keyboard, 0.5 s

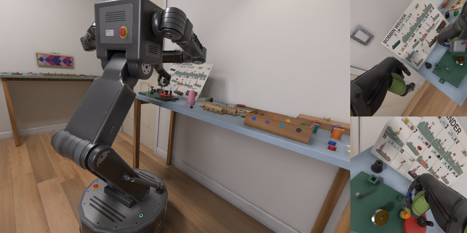R -74 135 1181, 2 100 -4, 74 1 68, 5, tips 18 33 106, 18 60 108, 7 45 63, -10 43 56, -22 42 50. L -245 -10 1330, 0 100 1, -93 1 -36, 13, tips 15 -27 124, 15 -67 125, 6 -44 74, -10 -41 66, -21 -40 60. Base. Camera 1005, 3 28 96, 100 -9 0

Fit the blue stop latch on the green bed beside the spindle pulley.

R> a6 f9 w1 x5 L> x1
